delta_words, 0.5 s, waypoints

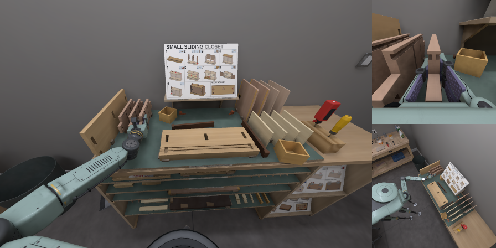R -251 418 601, -6 5 100, 100 0 6, 16. Base. Camera 507, 0 60 80, 100 0 0

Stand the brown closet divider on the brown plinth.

R right 82 up 133 near 49 tipaway 5 ccw 21 tipright 24 close 16 B500500500
